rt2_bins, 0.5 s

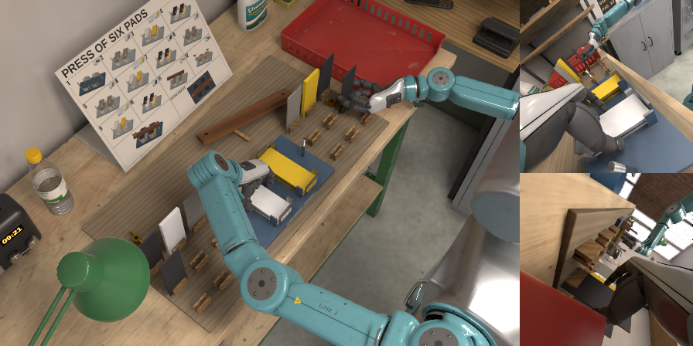R 558 -332 980, 98 2 -21, -2 100 0, 33, tips 15 13 124, 15 79 125, 6 44 67. L 555 43 950, -15 -2 -99, -3 100 -2, 39, tips 15 -9 124, 15 -84 125, 7 -44 74. Base. Camera 114 597 2107, 35 -43 -83, -79 -62 0

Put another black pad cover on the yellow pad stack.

0 128 137 160 128 146 128 206 128 128 128 128 128 128 128 128 128 125 140 177 130 112 125 152 128 128 128 128 128 128 128 128 128 128 128 128
